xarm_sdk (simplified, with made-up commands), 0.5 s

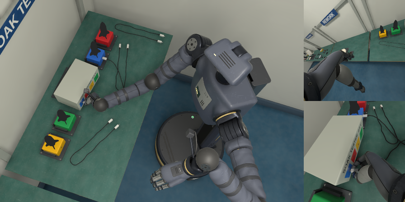R 678 -264 49, 70 -14 -70, -53 -76 -38, 0, tips 6 39 121, 17 60 126, 7 46 63, -10 43 55, -22 42 51. L 401 326 532, 0 0 -100, -100 0 0, 96, tips 15 12 123, 21 -106 124, 4 -106 125, -13 -107 122, -28 -104 102. Base. Camera 566 474 1635, -16 -37 -91, -96 27 5
right.set_servo_cartesian([678.5, -263.5, 49.2, -151.3, -37.1, -53.3])
right.set_gripper_position(0)
right.move_thumb(6.5, 39.5, 121.3)
right.move_index(17.3, 59.9, 126.1)
right.move_middle(6.9, 45.6, 62.7)
right.move_ring(-10.3, 43.2, 55.4)
right.move_little(-21.9, 41.8, 50.7)
left.set_servo_cartesian([400.9, 325.8, 532.5, -180.0, -0.1, -90.0])
left.set_gripper_position(850)
left.move_thumb(15.0, 12.0, 123.1)
left.move_index(21.1, -105.7, 124.2)
left.move_middle(4.0, -106.2, 125.3)
left.move_ring(-12.5, -106.9, 121.5)
left.move_little(-28.1, -104.4, 102.2)
base.move(0.0, 0.0, 0.0)

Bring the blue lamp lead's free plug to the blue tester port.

right.set_servo_cartesian([677.2, -262.9, 47.9, -151.5, -37.2, -53.0])
right.set_gripper_position(118)
right.move_thumb(13.9, 26.3, 123.4)
right.move_index(14.9, 66.9, 125.7)
right.move_middle(6.9, 43.6, 69.9)
right.move_ring(-10.2, 39.9, 60.6)
right.move_little(-22.0, 40.8, 53.8)
left.set_servo_cartesian([401.9, 325.2, 532.4, -180.0, 0.0, -90.0])
base.move(-0.1, 0.0, 0.0)
